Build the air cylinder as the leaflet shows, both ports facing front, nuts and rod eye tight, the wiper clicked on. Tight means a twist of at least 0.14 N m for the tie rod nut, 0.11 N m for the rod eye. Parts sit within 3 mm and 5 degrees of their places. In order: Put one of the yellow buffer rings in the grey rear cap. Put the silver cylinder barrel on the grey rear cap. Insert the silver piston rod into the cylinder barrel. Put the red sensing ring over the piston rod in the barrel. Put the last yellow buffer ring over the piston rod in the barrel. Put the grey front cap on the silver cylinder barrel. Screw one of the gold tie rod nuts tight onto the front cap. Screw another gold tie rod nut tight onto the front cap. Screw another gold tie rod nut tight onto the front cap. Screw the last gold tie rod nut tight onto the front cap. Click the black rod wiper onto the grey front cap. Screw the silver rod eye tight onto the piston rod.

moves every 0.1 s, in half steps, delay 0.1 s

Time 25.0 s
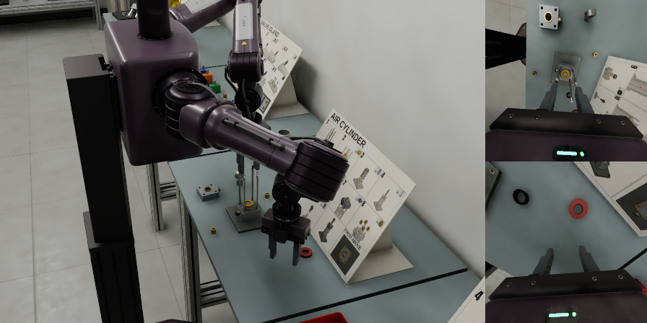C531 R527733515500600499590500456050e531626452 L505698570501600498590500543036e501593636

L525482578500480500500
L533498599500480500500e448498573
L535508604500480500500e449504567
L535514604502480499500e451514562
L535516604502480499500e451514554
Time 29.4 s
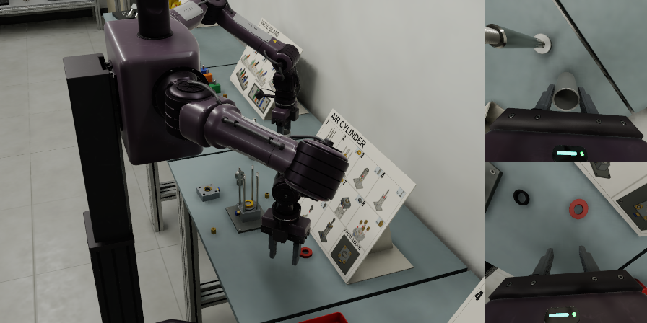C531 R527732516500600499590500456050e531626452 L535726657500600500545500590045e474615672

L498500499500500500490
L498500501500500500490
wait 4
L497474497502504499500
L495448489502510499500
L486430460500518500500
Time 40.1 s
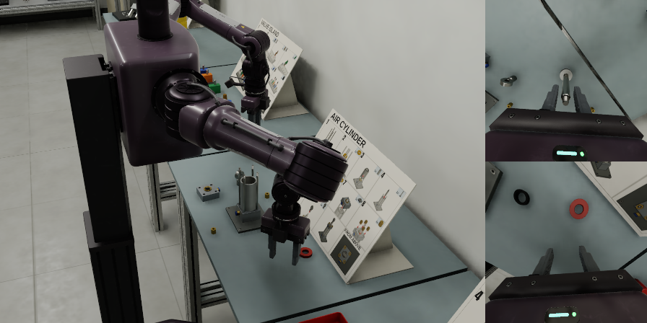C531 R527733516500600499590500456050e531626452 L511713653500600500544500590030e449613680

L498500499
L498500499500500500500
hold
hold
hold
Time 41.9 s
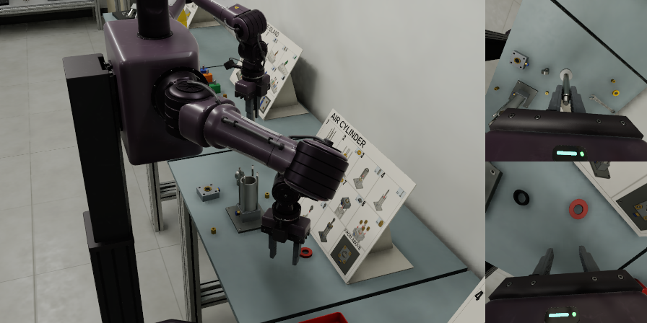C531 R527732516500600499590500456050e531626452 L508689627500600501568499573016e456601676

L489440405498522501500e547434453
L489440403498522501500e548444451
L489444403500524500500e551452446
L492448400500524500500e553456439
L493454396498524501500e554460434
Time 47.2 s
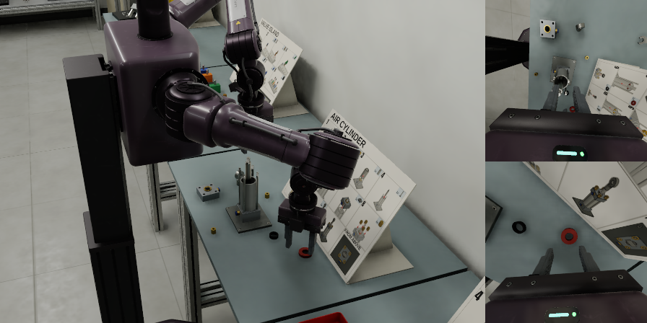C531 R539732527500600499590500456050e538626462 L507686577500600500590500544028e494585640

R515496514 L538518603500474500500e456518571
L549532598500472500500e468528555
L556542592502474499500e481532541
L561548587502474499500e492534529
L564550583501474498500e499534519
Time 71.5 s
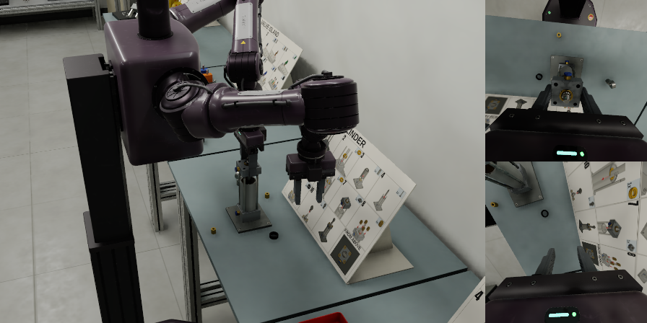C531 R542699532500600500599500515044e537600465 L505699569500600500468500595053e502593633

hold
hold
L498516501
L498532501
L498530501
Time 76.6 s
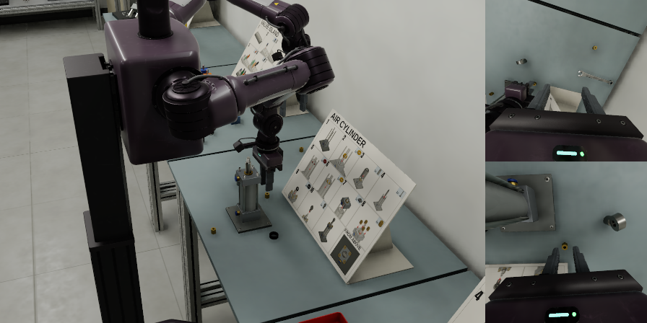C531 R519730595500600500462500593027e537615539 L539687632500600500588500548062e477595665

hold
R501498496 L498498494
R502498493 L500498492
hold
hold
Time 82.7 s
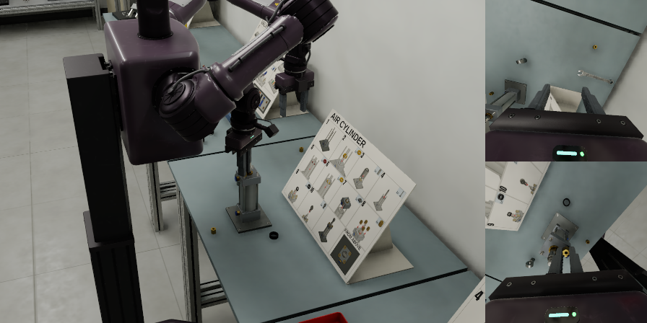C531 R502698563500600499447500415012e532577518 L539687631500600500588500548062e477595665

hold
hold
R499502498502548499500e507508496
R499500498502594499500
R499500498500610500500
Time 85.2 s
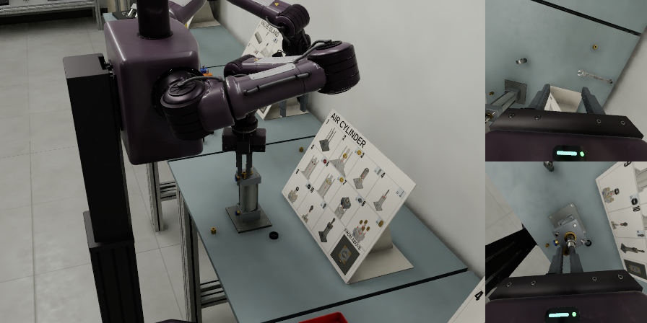C531 R502699563500600500600500492012e546602511 L539687631500600500588500548062e477595665

hold
R499500498500500500514
R499500498500500500506
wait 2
R498498499
R495488497
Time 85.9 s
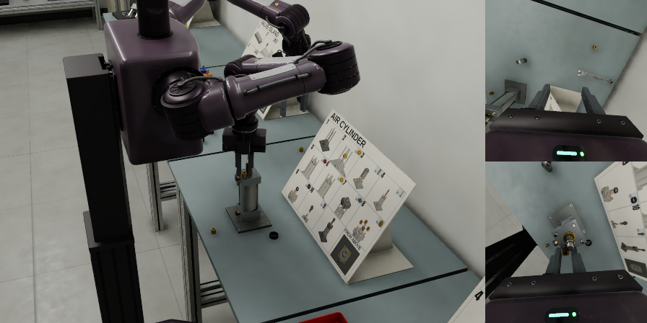C531 R502699563500600500600500491018e546602511 L540687631500600500588500548062e477595665

R494480493502496499500e495482491
R495486489502478499500
R495494489500454500500
R496498493500424500500
R497500497500400500500e494482500
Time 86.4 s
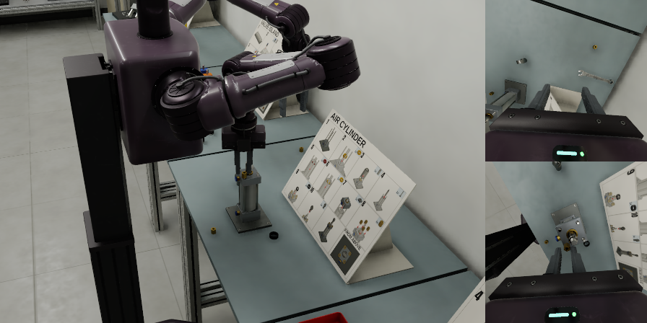C531 R501696561500600500600500509018e545599510 L539687631500600500588500548062e477595665

R497500497500388500500
R497498497499386498500
R498500499499386498500e495480504
R499500498500386500500
R499498498500386500500
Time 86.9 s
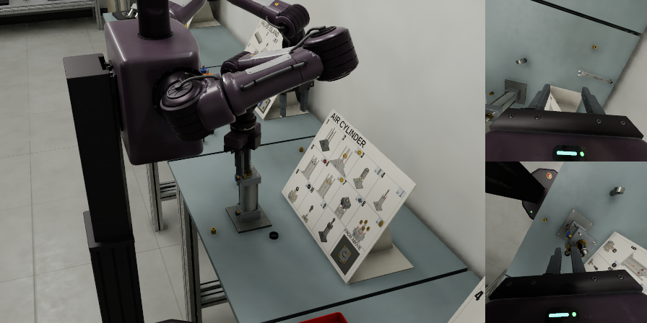C531 R501696561500600500543500590018e543594511 L539687631500600500588500548062e477595665

R499498498500386500500e490478501
R498500499500386500500
R498500499500386500500
R497498497500386500500e490478503
R498498499500386500500
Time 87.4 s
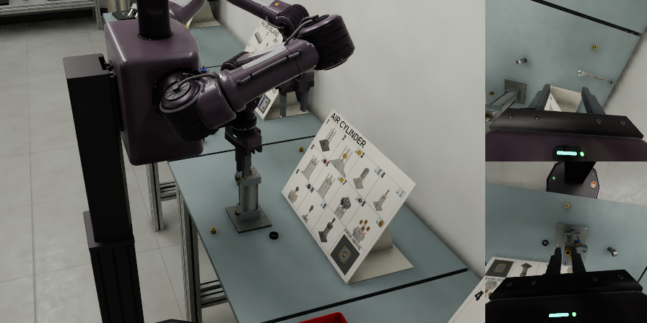C531 R501696561500600500439500579018e540589512 L539687631500600500588500548062e477596665

R499500498500386500500
R499500498500386500500e488478501
R499498496500386500500
R497498497500386500500
R498498499501386502500e486478502
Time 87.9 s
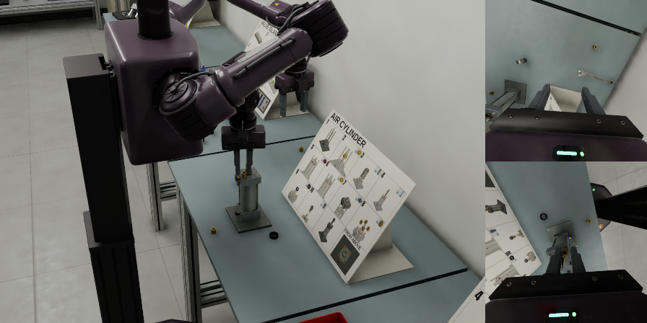C531 R501696561500600500400500493018e537582514 L539687631500600500588500548062e477595665

R499500498501386502500
R499500498500386500500
R497498497500386500500
R497498497500386500500e481478506
R498500499500390500500
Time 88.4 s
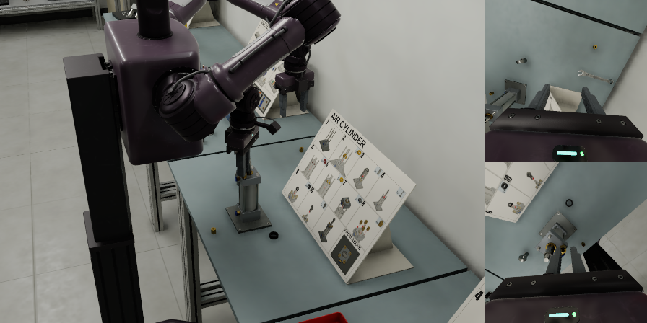C531 R501696561500600500472500404018e533577515 L539687631500600500588500548062e477595665

R501500504500412500500
R504500507500438500500
R504506505500468500500
R500514500500490500482
R499512498
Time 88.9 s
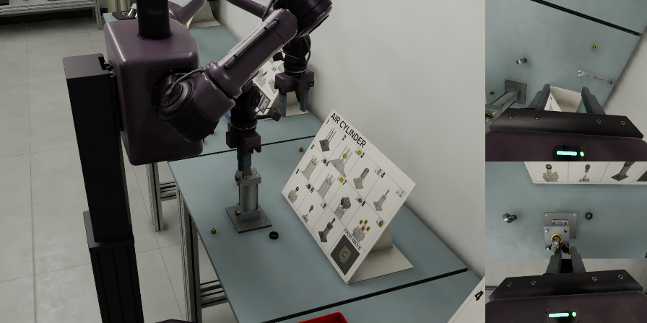C531 R502697563500600500542500409018e529573518 L539687631500600500588500548062e477596665

hold
R497498497
hold
hold
R497498497502508499500
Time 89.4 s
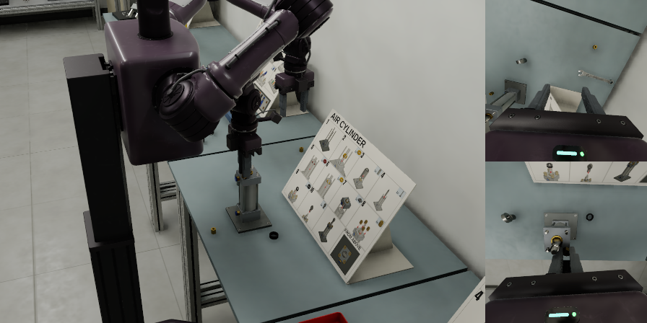C531 R502699563500600500542499409012e530574519 L540687631500600500588500548062e477596665

R497498497502548499500e509506495
R497498497500592500500
R497498497501610502500
R497498497501614502500
R497498497501614502500e517522487
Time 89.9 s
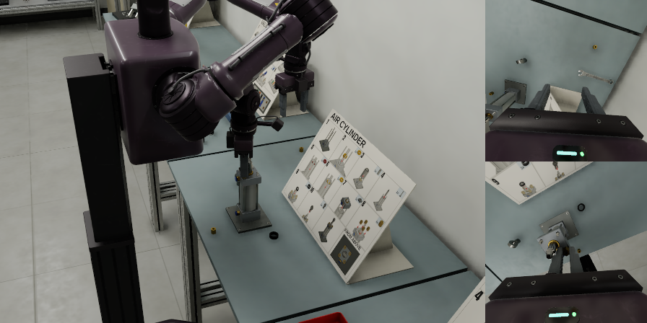C531 R502699563501600500486500401012e533577518 L539687631500600500588500548062e477595665

R498498499500614500500
R498498499500614500500
R498498499502614499500
R498498499502612499500e514520490
R498498499502612499500
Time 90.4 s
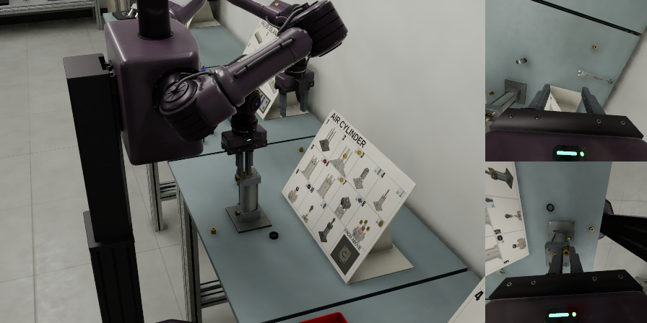C531 R502699562500600500409500458012e538584515 L539687631500600500588500548062e477595665

R498498499500614500500
R498498499500614500500e514522492
R499498498502614499500
R499498498502612499500
R499498498500612500500e510520491
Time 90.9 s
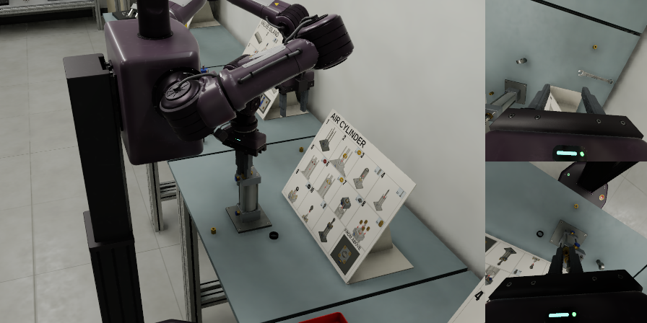C531 R502699562500600500428500569012e541590514 L539687631500600500588500548062e477595665

R499498498500614500500
R499498498502614499500
R499498498500614500500e508518493
R499498498500614500500
R499498498500612500500
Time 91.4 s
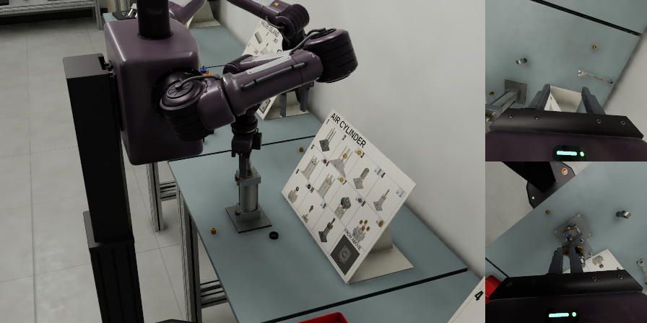C531 R502699563500600500528500596012e544596512 L539687631500600500588500548062e477595665

R499498496500612500500e506518492
R499498496500614500500
R499498496500612500500e503508495
R499498496500606500500e496488499
R499498496500566500500
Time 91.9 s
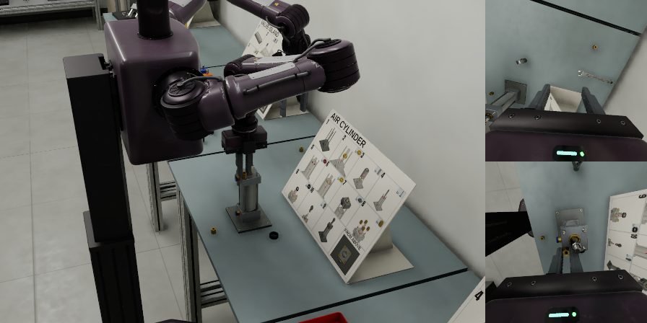C531 R502699563500600500595500530012e545601511 L539687631500600500588500548062e477595665

hold
hold
hold
R499498496500500500514
R499498496500500500506
hold
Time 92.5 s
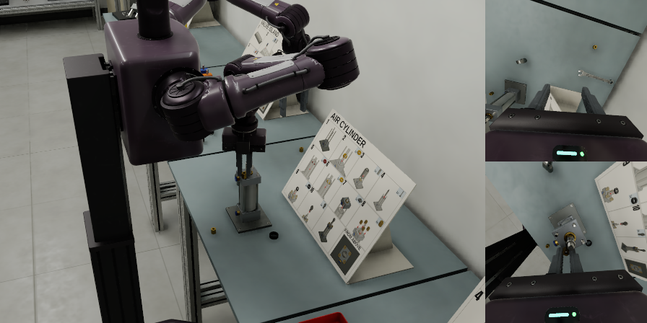C531 R502699563500600500600500491012e545600511 L539687631500600500588500548062e477596665

hold
hold
hold
R498494499
R497486497
R496484493499488498500
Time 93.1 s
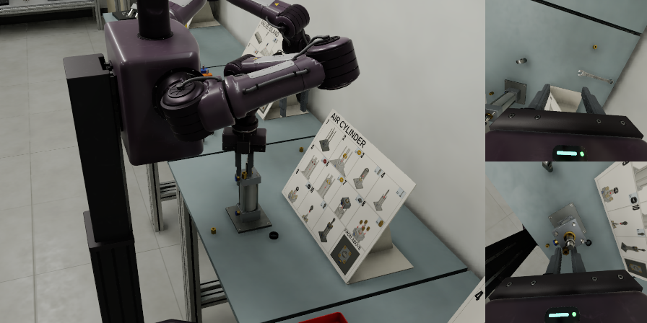C531 R502699562500600500600500491018e545599511 L540687631500600500588500548062e477596665

R493492490500468500500
R493498492500440500500e497486497
R496498495500410500500e494480500
R497498497500392500500
R499500496500386500500
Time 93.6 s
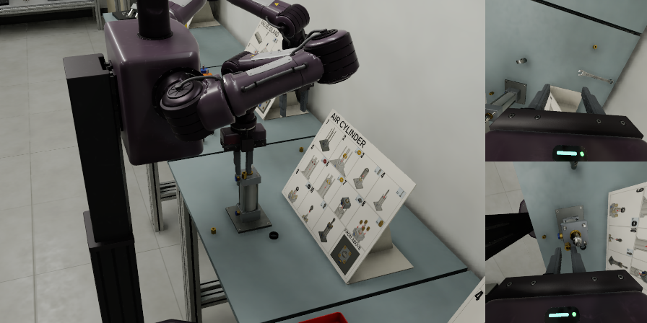C531 R501696561500600500597500526018e544595510 L539687631500600500588500548062e477595665

R499500498500386500500e492480502
R498500499500386500500
R498498499500386500500
R498498499502386499500e490478501
R499498498502386499500
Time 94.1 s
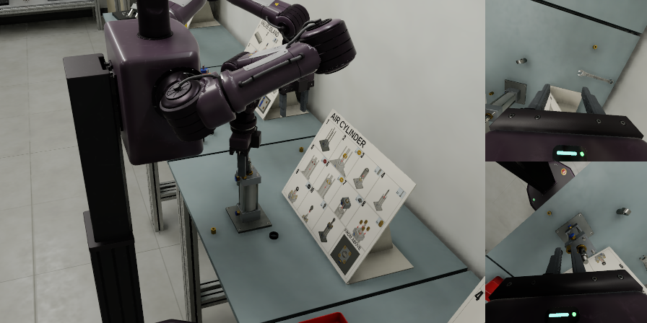C531 R501696561500600499511501599018e542591512 L539687631500600500588500548062e477595665

R499500496500388500500
R497500497500386500500e488480503
R498498499500386500500
R499498498500386500500
R499500498500386500500e487478504
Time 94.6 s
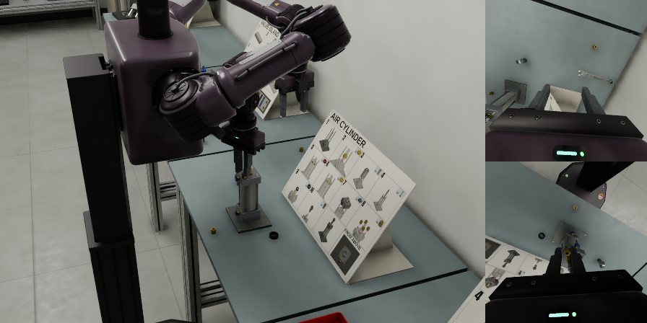C531 R501696561500600500417500555018e538584513 L539687631500600500588500548062e477595665

R498500499500386500500
R498498499500386500500
R499498496500386500500e484478503
R499498496500386500500
R498498499500386500500
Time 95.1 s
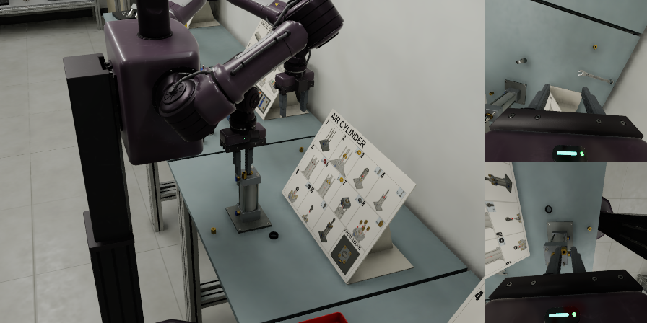C531 R501696561500600500413500451018e534578515 L539687631500600500588500548062e477595665

R498500499500386500500e483480507
R499500496500386500500
R499498496500386500500
R498498501500400500500e483482507
R502500506500424500500
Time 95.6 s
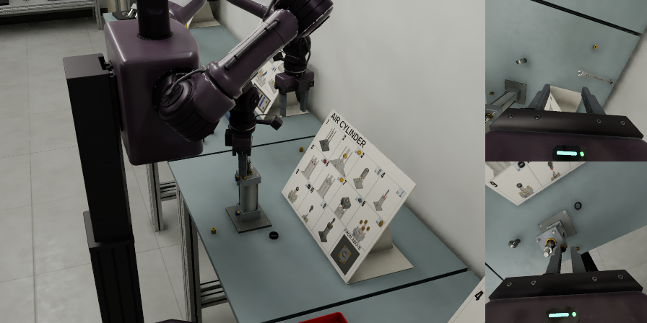C531 R501696561500600500504500400018e529573517 L539687631500600500588500548062e477596665

R504504507500454500500
R501512504500480500500
R500514500500496500482
hold
hold
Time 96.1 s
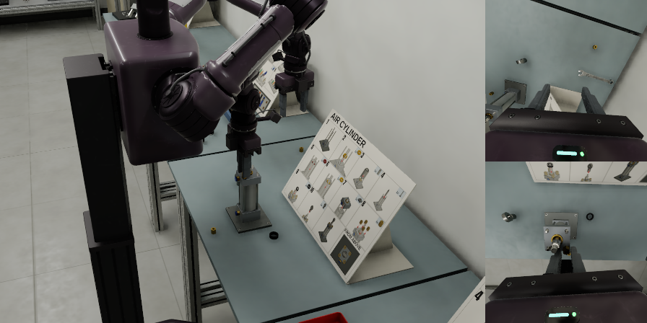C531 R502699563500600500542500409018e527572520 L539687631500600500588500548062e477596665

hold
hold
hold
R497498497500526500500
R497498497500572500500
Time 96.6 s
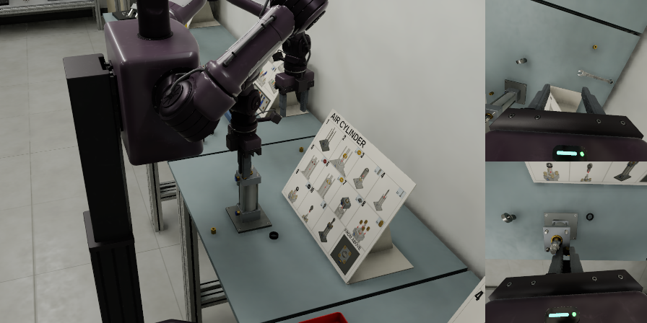C531 R502699563500600500542500409012e527572520 L539687631500600500588500548062e477596665

R497498497500602500500e520518490
R497498497500612500500
R497498497502614501500
R498498499502614501500e521522486
R498498499500612500500
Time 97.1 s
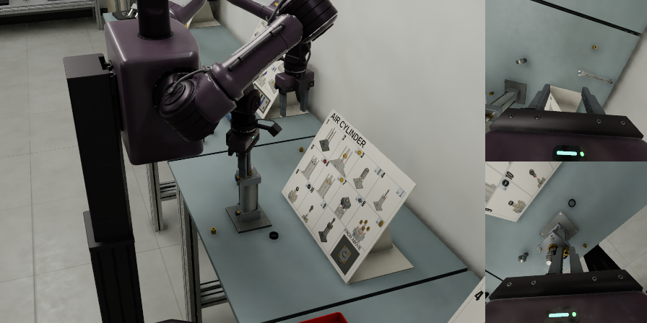C531 R502699563500600500464500407012e533578518 L540687631500600500588500548062e477595665

R498498499500612500500
R498498499500614500500e518522489
R498498499500614500500
R498498499502614499500
R498498499502612499500e516522489
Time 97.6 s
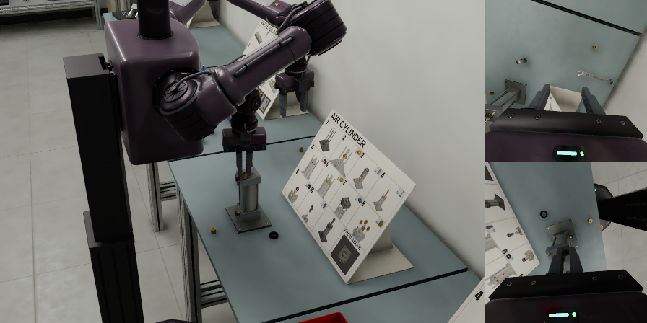C531 R502699563500600500401500489012e537584516 L540687631500600500588500548062e477595665

R498498499500612500500
R499498498500614500500
R499498498500614500500e511520488
R499498498502612499500
R499498498502612499500
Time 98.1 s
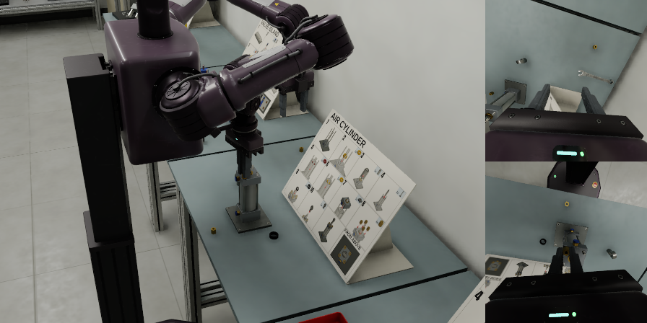C531 R502699563500600500454500589012e541590514 L539687631500600500588500548062e477595665

R499498498500614500500e510520493
R499498498500614500500
R499498498500614500500
R499498498500612500500e508518491
R499498496502614499500
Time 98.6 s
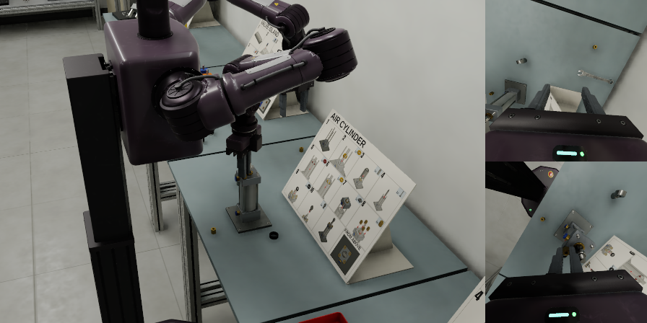C531 R502699563500600500557500582012e544597512 L539687631500600500588500548062e477595665

R499498496502614499500
R499498496500612500500e507518494
R499498496500586500500
R499498496500542500500
hold
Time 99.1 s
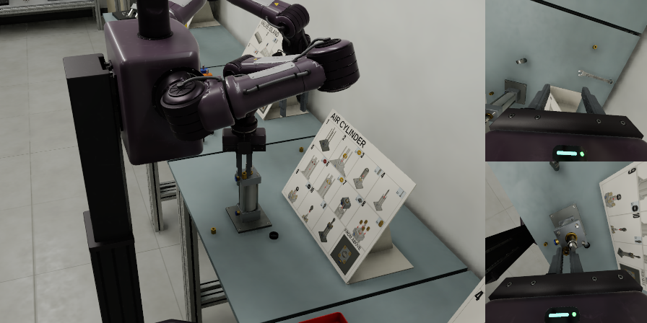C531 R502699563500600500600500496012e545601511 L539687631500600500588500548062e477595665

hold
R499498496500500500514
R499498496500500500506
hold
hold
hold
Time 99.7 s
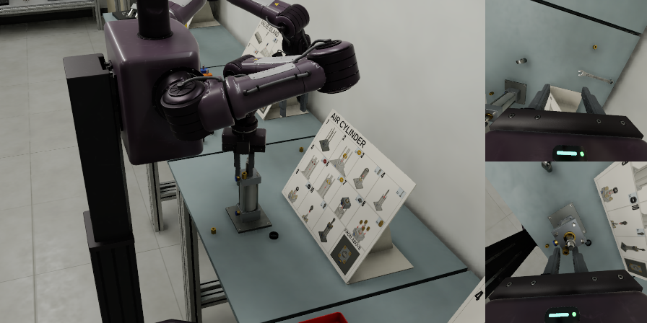C531 R502699562500600500600500491025e545602511 L539687631500600500588500548062e477595665

hold
R498498499
R497490497
R496484495500496500500
R493488492500478500500
R493494490500454500500
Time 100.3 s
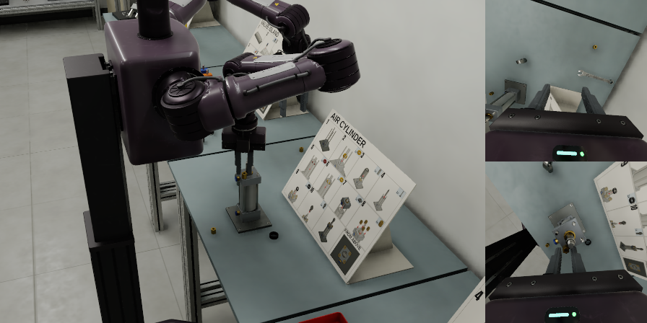C531 R502697562500600500600500491018e545600510 L540687631500600500588500548062e477595665

R496498493500424500500e496484495
R499500496500400500500e495480497
R498500499500388500500
R498498499500386500500
R497500497500386500500e492478500
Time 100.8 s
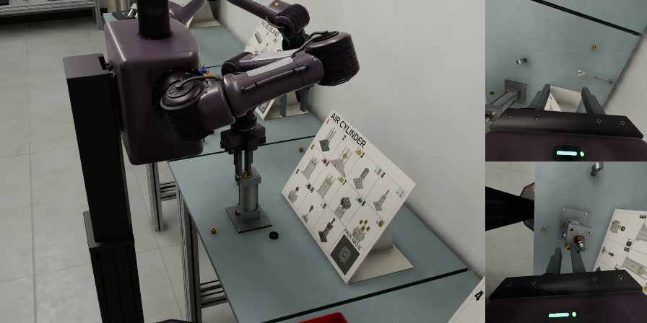C531 R501696561500600500577500564018e544596510 L540687631500600500588500548062e477595665

R499500496500386500500
R498498499500386500500
R498498499500386500500e491480505
R499498498500386500500
R499498498502386499500
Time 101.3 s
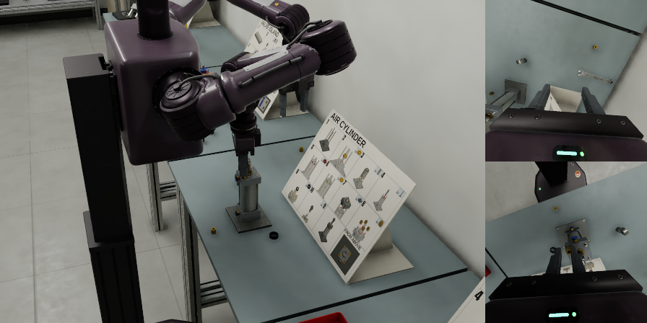C531 R501696561500600500479500598018e542591512 L539687631500600500588500548062e477595665

R498500499502386499500e490480501
R498500499500386500500
R499498496500386500500
R499498498500386500500e488478503
R498500499500386500500
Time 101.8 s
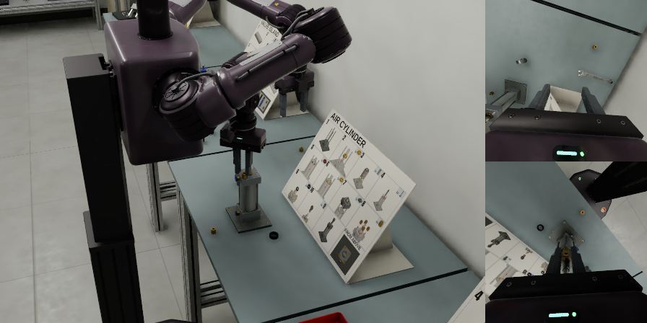C531 R501697561500600500407500535018e539585512 L539687631500600500588500548062e477595665

R498500499500386500500
R499498496500386500500e484478503
R499498496500386500500
R498498499500386500500
R498500499500388500500e483478507
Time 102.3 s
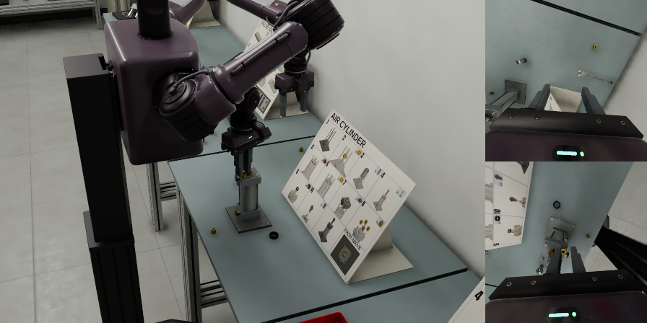C531 R501696561500600500434500425018e534579515 L539687631500600500588500548062e477595665

R499500498500386500500
R499498498500390500500
R501498502500412500500
R502500506500438500500
R502508506500468500500
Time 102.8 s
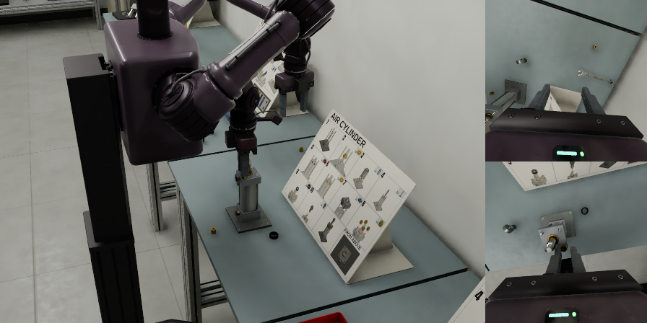C531 R502696561500600500528500404018e530574517 L539687631500600500588500548062e477595665

R501514502500490500482
R499510498
hold
hold
hold
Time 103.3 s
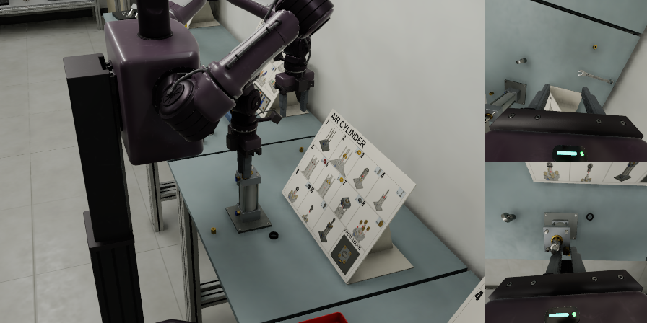C531 R502699563500600500542500409018e530575519 L540687631500600500588500548062e477595665

hold
R497500497500508500500
R497500497500548500500e507506496
R497500497500592500500
R497500497500610500500
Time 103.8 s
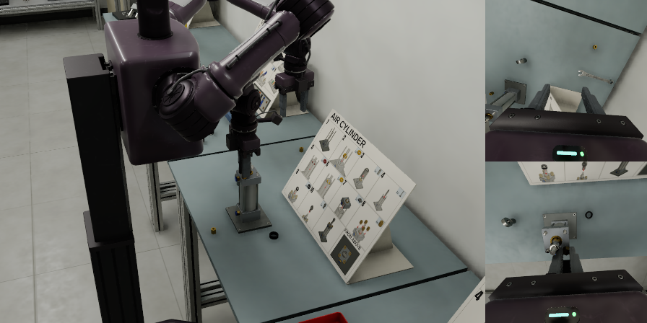C531 R502699563500600500527500404012e530575519 L540687631500600500588500548062e477596665

R497500497500612500500
R498500499502614501500e519522488
R498500499502614499500
R498500499500614500500
R498500499500614500500
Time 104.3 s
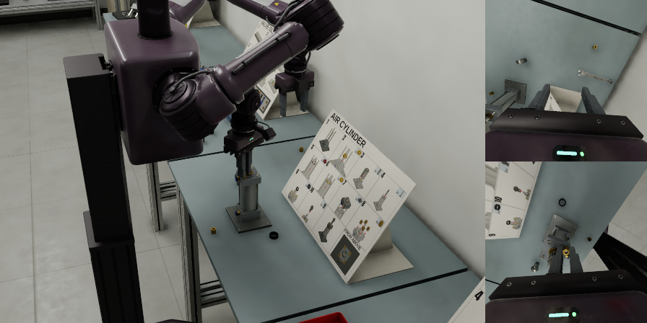C531 R502699563500600500428500431012e535581517 L540687631500600500588500548062e477595665

R498500499502612499500e516522489
R498500499502612499500
R498500499502614499500
R498500499500614500500e514522492
R499500498500614500500
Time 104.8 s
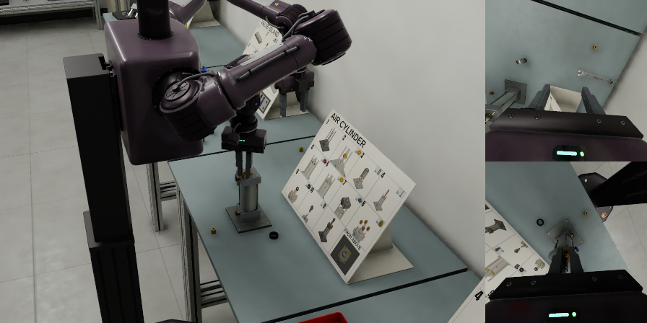C531 R502699563500600500405500532012e540588514 L539687631500600500588500548062e477595665

R499500498502614499500
R499500498502612499500e510520491
R499500498500612500500
R499500498500614500500
R499500498500614500500e510522491
